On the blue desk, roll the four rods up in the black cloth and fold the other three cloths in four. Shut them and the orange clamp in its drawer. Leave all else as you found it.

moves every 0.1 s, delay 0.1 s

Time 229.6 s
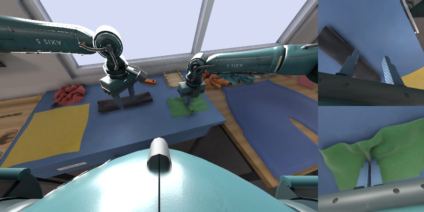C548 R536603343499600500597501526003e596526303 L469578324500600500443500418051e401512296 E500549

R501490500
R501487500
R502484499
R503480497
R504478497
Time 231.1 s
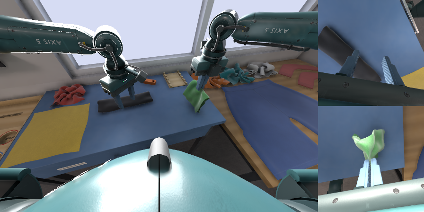C548 R544573339499600500597501526003e604515294 L469578324500600499443499418051e401512295 E500549

R513478495
R508486497
hold
hold
hold
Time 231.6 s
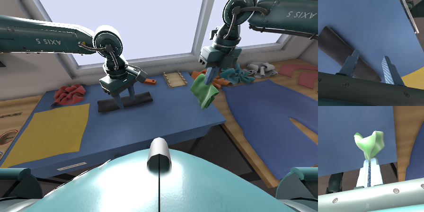C548 R548566337500600499597501526003e608511290 L469578324500600499443499418051e401512295 E500549

R500500500
hold
hold
hold
hold
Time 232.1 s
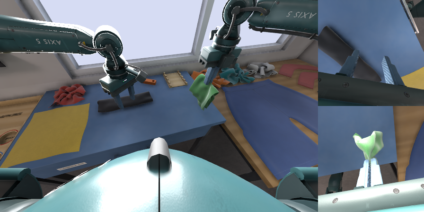C548 R548566337500600499597500526003e608511290 L469578324500600499443499418051e401512295 E500549

hold
hold
hold
hold
hold
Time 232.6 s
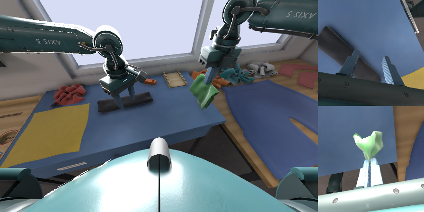C548 R548566337500600499597500526003e608511290 L469578324500600499443499418051e401512295 E500549

hold
hold
hold
R491500498
R482501495500500502500
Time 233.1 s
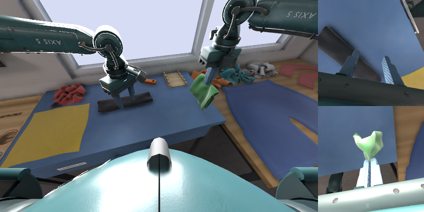C548 R548566337500600499597500526003e607511290 L469578324500600499443499418051e401512295 E500549

R477501493
R478501493500500503500
R478501493
R478501493499500503500
R477501493
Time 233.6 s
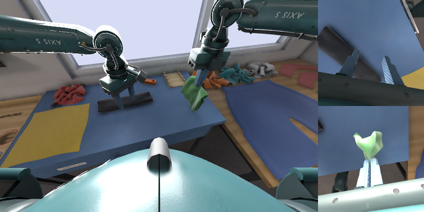C548 R537566334496600499597504526003e603511293 L469578324500600499443499418051e401512295 E500549

R478501494499500503500
R478501494
R480501494500500503500
R489506496499500504500
R500511499499500505500
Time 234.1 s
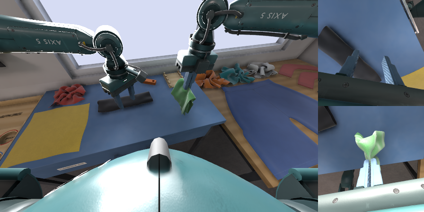C548 R526567330492600498596509526003e598510297 L469578324500600499443499418051e401512295 E500549

R506514502498500506500e512509496
R507514502498500506500
R511514503498500507500
R515515504499500507500
R518515505499500508500
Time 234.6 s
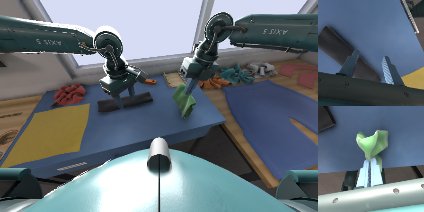C548 R530574331481598495595520526003e604516295 L469579324500600499443499418051e401512295 E500549

R518515505498500508500
R518514505498500508500
R517514504498500507500
R517515504498500508500
R516516505497500509500
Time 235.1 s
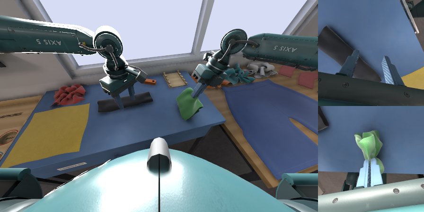C548 R539582334467594492591534525003e613524290 L469579324500600499443499418051e401512295 E500549

R516516505497500509500
R515516504498500509500
R515516504498500510500
R516516504498500510500
R514514504498500509500
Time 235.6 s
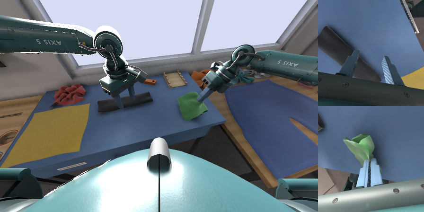C548 R547590336452587487584550523003e619533284 L469579324500600499443499418051e401512295 E500549

R512513503498500508500
R512512503498500507500
R512512503498500507500
R512512503498500508500
R512512503498500508500
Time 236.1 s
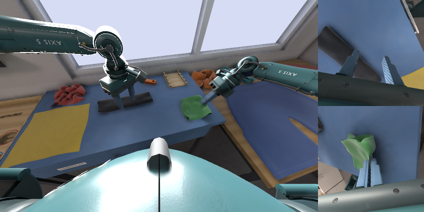C548 R553597338440578484576562521003e622539281 L469579324500600499443499418051e401512295 E500549

R514509504
R515506504
R510502503
hold
hold
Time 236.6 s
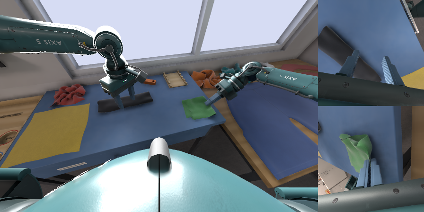C548 R559600339436575483572567520003e622542280 L469579324500600499443499418051e401512295 E500549

hold
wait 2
R498499499500500500510
R497498499500500500517
R497497499
R497497499
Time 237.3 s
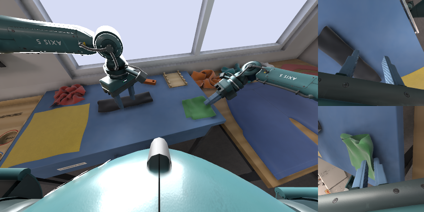C548 R559600339436575483572566520018e622542280 L469579324500600499443499418051e401512295 E500549

hold
R499499500
R503496501
R506493502
R508492502
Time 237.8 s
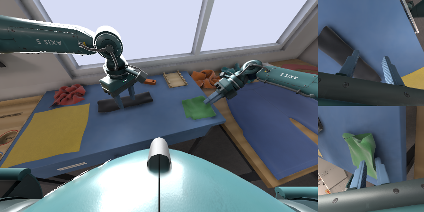C548 R559598339436575483572566520020e622541280 L469579324500600499443499418051e401512295 E500549

R508493502
R509492502
R509492502
R509492502
R507492502500500499504
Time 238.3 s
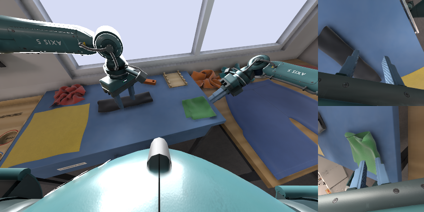C548 R563594340436575483572566520020e623540279 L469579324500600499443499418051e401512295 E500549

R502490503502498494500
R496488504504497489506e495484506
R491486504506496486500e494481508
R491486504506496485504e493484509
R492486504506495484500e492485509
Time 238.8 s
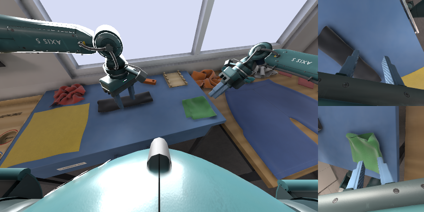C548 R562588342449585486580553527032e622534281 L469578324500600499443499418051e401512295 E500549

R492486504506495484504
R492487504506496485500
R491486504506496485504
R492486504506496485500
R492487504505496486500
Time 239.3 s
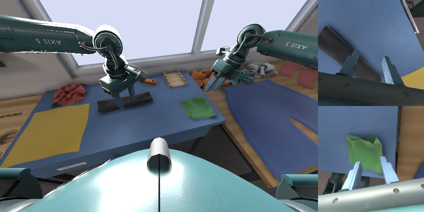C548 R558581344476597493589525538040e617527286 L469578324500600499443499418051e401512295 E500549

R495492502503497491500
hold
hold
hold
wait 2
B500501504
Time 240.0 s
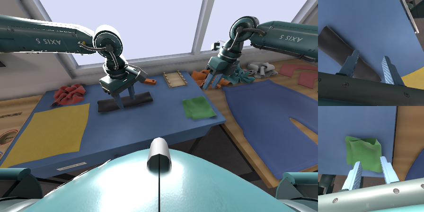C548 R556578345486599496590514542040e613522289 L469578324500600499443499418051e401512295 E500549

B500505514
B500510528
B500515543
B499519556
B498523566
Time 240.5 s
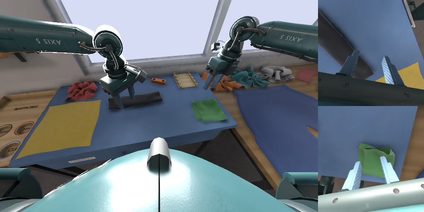C548 R556578345486599496589515542040e615522287 L469578324500600499443499418051e403512297 E500549

B498525572
B499526575
B499526575
B498525572
B498522565
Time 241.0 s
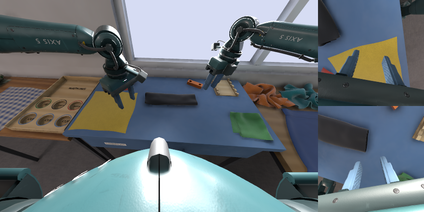C549 R556578345486599496590514542040e616522286 L469578324500600499443499418051e404512298 E500549

B499519555
B500515542
B500509527
B500504513
hold
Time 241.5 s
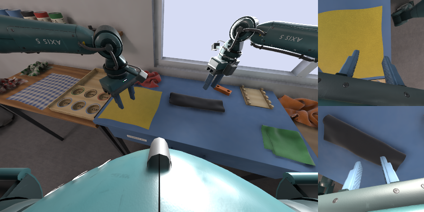C548 R557578345486599496590514542040e614522289 L469578324500600499443500418051e402512296 E500549

hold
hold
hold
R486502498501493499503 L494502505500497499500
R472504497502486499504 L488504511500494499500
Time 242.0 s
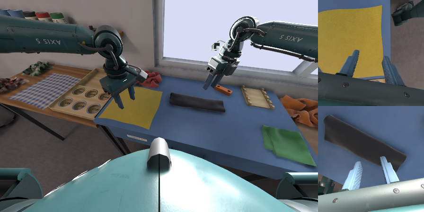C548 R556578345486599496589514543041e613522289 L469578324500600499443499418051e401512295 E500549

R463505496503483499500 L484506514499493499500
R464505496503483499503 L485505513499493499503
R465506496503483499500 L486505513500493499500
R465505496503483499500 L486505513500493499500
R465505496503483499500 L485505514499493499500
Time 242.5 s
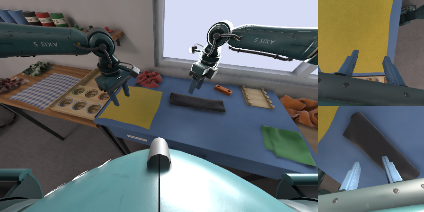C548 R538581343489599497573510568047e604522297 L461581331502600499454500411054e397515294 E500549

R465505496503483499504 L485505514499493498500
R465505496503483499500e475497514 L485505513500493498500
R465505496503483499500 L485505513500493499500
R465505496503483499500 L486505513500493499500
R465505496503483499505 L486505514500493499503
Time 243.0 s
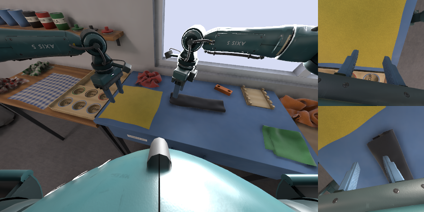C548 R520583340492600500548504587051e592521304 L453583338505600498465500406054e393518292 E500549

R465505496503483499500 L485505514500493499500
R466506496503484499500 L485505514500494499500
R469512497501490499500 L487510516500496499500
R472518499 L488516519e504504505
R475521500500499500500 L489519520e507505508
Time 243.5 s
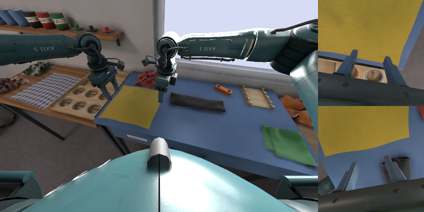C548 R503587338494600501525500597056e577523310 L446587346507600498475500403057e392521291 E500549

R477520499 L490517519e506509508
R486512500 L493511511e504508506
R495505500
R500500500 L500500501
hold
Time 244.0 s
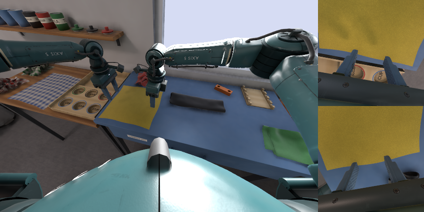C548 R495594338494600501525500597056e569527313 L442593352507600498475500403057e394524294 E500549

hold
hold
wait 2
R500506499 L500506500
R500513498 L500513500
R500517498 L500517499
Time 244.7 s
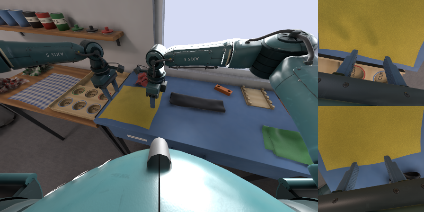C548 R495596338493600501525500597056e569527313 L442595352507600499475500403057e394524294 E500549

R499516498 L499516499
R500514499 L499513500
R500511499 L499511500
R500506500
R500502500
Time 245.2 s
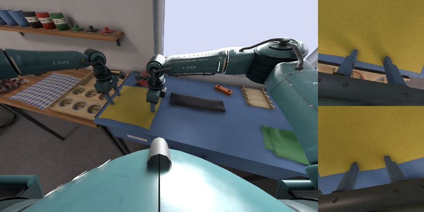C548 R495603337493600501525500597056e568531313 L442602352507600499475500403057e394528295 E500549

L500501500500500500497
L500501500499500500509
hold
hold
L500501500500500500500
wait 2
R500501500 L500502500
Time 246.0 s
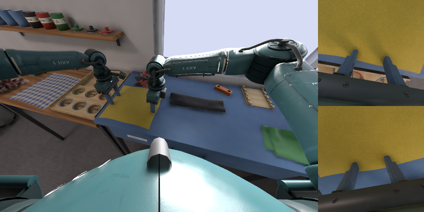C548 R495603337493600501525500597056e568532313 L442602352507600498475500403056e394528295 E500549

R500503500
R500504500 L501503500
R499505500 L501504500
R499505500500500500490 L500504500499500500490
hold
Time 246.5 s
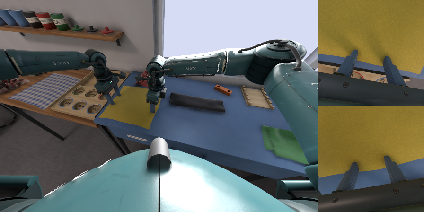C548 R495603338493600501525500597056e568532313 L442602352507600499475501403054e394528296 E500549

R500504500
R501504500500500500497 L500505499499500500497
hold
hold
R500504501500500499490 L500504499499500500490
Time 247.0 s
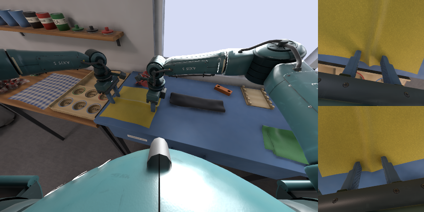C548 R495603337493600501525501597043e568532313 L442602352507600499475501403043e394528296 E500549

hold
L499504500
hold
R500505500500500500490 L499505500499500500490
hold
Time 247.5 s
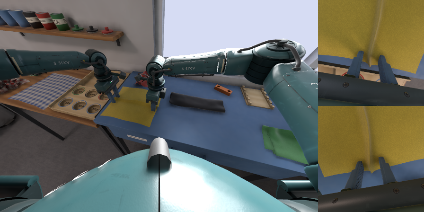C548 R495603337494600501525500597029e568532314 L442602352507600499475501403029e394528296 E500549

R501504500500500500497
L500504499499500500497
hold
hold
R500505500500500500490 L499504499499500500490
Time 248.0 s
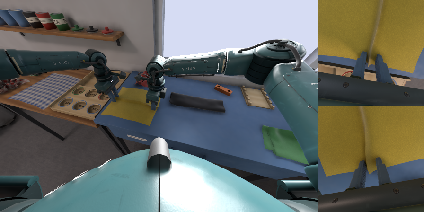C548 R495603337493600501525500597022e568532313 L442602352507600499475501403021e394528296 E500549

hold
L499505500
R501504500500500500497
hold
hold
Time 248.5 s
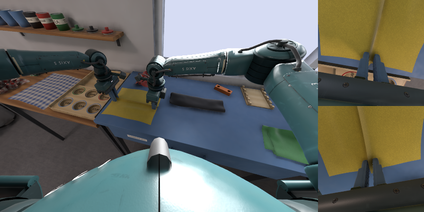C548 R495603337493600502525500597010e568532313 L442602352507600499475500403011e395528296 E500549

R500505500500500499495 L499504500500500500495
R500505500500500499495 L499504500500500500495
L499505500499500500495
R501504500
hold
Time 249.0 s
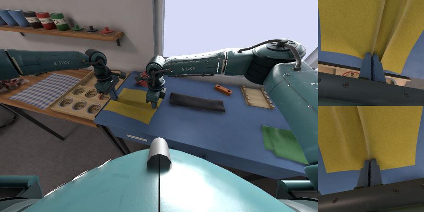C548 R494603338493600502525500597002e568532314 L442602352507600498475500403003e394528296 E500549

R501505500 L499504500
hold
hold
L499505500
hold
hold
hold
hold
L499504500
hold
hold
L499505500
R501504500
hold
R501505500
L499504500
hold
hold
L499505500
hold
hold
hold
hold
L499504500
hold
hold
L499505500
R501504500
hold
R501505500
hold
L499504500
hold
hold
L499505500
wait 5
L499504500
hold
hold
L499505500
hold
R501504500
hold
hold
R501499500 L499499499
R501494500 L499493499
R500490500 L499490500500500500495
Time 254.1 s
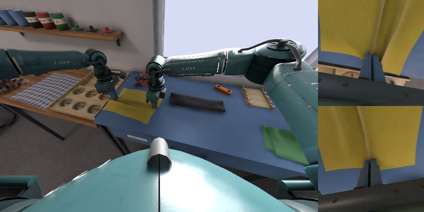C548 R494603337493600502525500597002e568532313 L443601352507600498475500403003e395528295 E500549

R501488500 L499488501
R501483503 L500483503
R502477506 L500476506
R503473507 L501472506
R503472507 L501472506
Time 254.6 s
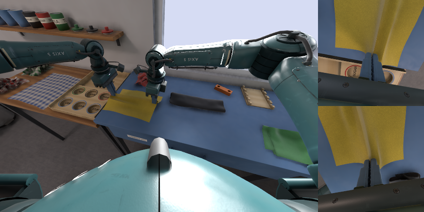C548 R495594339493600502525500597002e569528313 L443592353507600498475500403002e395525295 E500549

R503472507 L501472507
R502472508500500500500 L501472507
R503470509 L502471509
R504468511 L502469511500500501500
R504467512 L503467512e514484505
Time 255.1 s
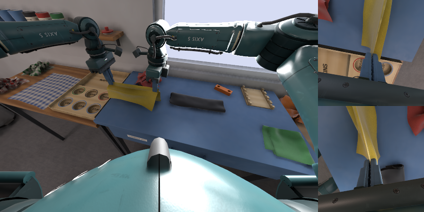C548 R496578343493600502525500597002e569522312 L444577357508600498475500403002e397520296 E500549

R503470512 L502469511
R502481507 L501480507
R501493503
hold
hold
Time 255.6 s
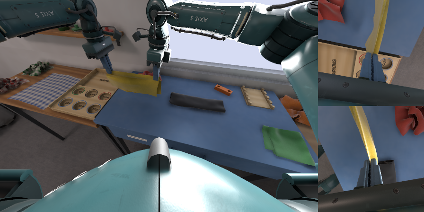C548 R497568347493600502525500597002e567517311 L445566361507600498475500403002e402515297 E500549

hold
hold
hold
hold
hold
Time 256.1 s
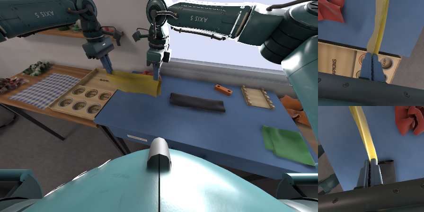C548 R497568347493600502525500597002e567517311 L445566361507600498475500403002e402515297 E500549

hold
hold
hold
hold
hold
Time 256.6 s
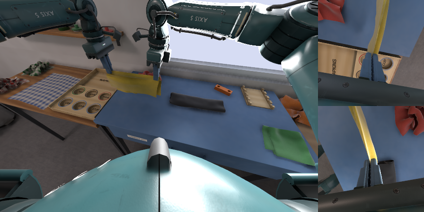C548 R497568347493600502525500597002e567517311 L445566361507600498475500403002e402515297 E500549

hold
R501503504 L501504505
R502505509 L503506510501499500500
R503507512 L504508512
R502507510 L504507511
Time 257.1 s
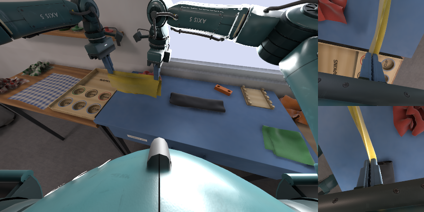C548 R498569350493600502525500597002e567518311 L445568363507600498475500403002e404515299 E500549

R500511503504500499500 L502512504504500500500
R498517496507500498500 L500517496508500499500
R497520491509500497500 L497520491509500498500
R497519490509500497500 L497519490509500497500
R497517488509500498500 L497518487509500497500
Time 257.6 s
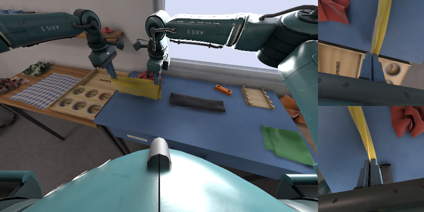C548 R497577349496599511525490596002e568519311 L445575363508599509476510404002e400518297 E500549

R496514485509500498500 L497514484508500497500
R495513483508500498500 L496512483508500497500
R495513483507500498500e497494499 L495512482508501498500
R495513483507500498500 L495513482507501498500
R495512483508500498500 L496512483507500497500
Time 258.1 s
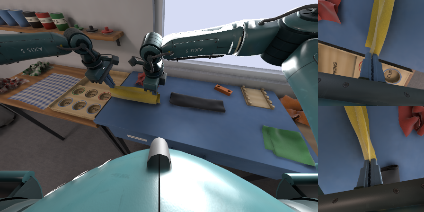C548 R495584341500597526524475594002e568518311 L443583355512596523476526407002e388522287 E500549

R495513483508500498500 L496513483507500497500
R496514484508500498500 L496514483508500498500
R496514484507500498500 L496514484508500498500
R496514485507500498500 L497514485508500498500
R496514485508500498500 L496514485507500498500
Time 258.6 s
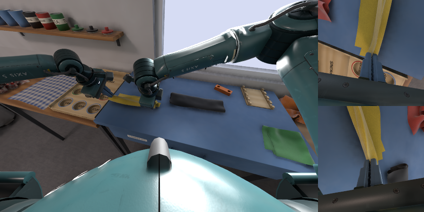C548 R493591333503592539523461589002e564517311 L441590346516592537477540411002e379527277 E500549

R496514485508500498500 L496514484507500498500e488508480
R496514485506500498500 L497514485506500498500e490507482
R496513486505500498500 L497512486506500498500
R496513486504500498500 L497512487505500498500
R496512487504500499500 L497511486504500498500
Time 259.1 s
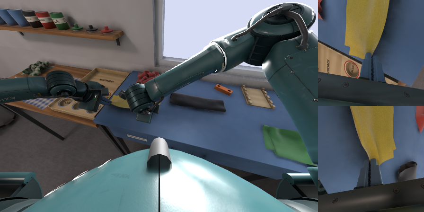C548 R491598325506586550522450584002e556518311 L439596339519586547479551416002e373531267 E500549

R497508487503500499500 L497509486
R497504487 L497504487501500500500
R498501492 L498501492
hold
R500500500
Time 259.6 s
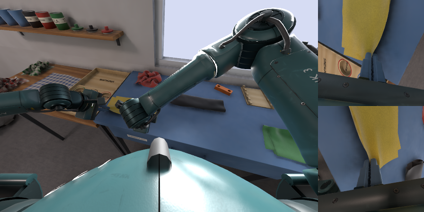C548 R490601320507585553521447582002e550520311 L438599333520584550479553418002e370534261 E500549

hold
hold
R500499502500500500509 L500499502500500500510
R501498503500500500520 L500498504500500500520
R501497504 L501497505
R501497504 L501497504
